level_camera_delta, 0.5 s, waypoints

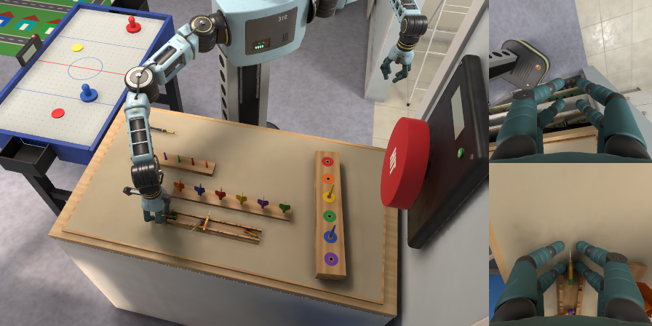R -274 1115 604, -1 100 0, 19 0 98, 15, tips 19 -16 131, 19 16 131, -19 15 131, -19 -15 131. L 562 1019 1146, -2 100 2, 87 3 -50, 16, tips 19 16 131, 19 -17 131, -19 -16 131, -19 16 131. Base. Camera 1142, 0 81 58, 100 0 0

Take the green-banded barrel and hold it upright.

R500500500500500500489t500507500i500495500m500493500r500506500 L500500500500500500501t500500500i500500500m500500500r500500500
